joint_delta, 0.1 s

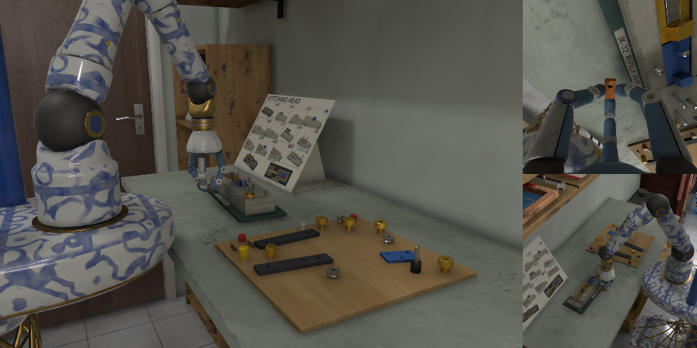R joints -44 25 -9 121 6 34 90, 370 230 59, 0 0 -100, 52 -86 0, 13, tips 0 -15 146, 13 9 146, -11 7 145. Torso joints 588. Base. Camera 39 -784 351, 42 87 -24, 90 -44 -1

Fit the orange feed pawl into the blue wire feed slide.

R544504516406465596383487t500510496i491490494m507496497
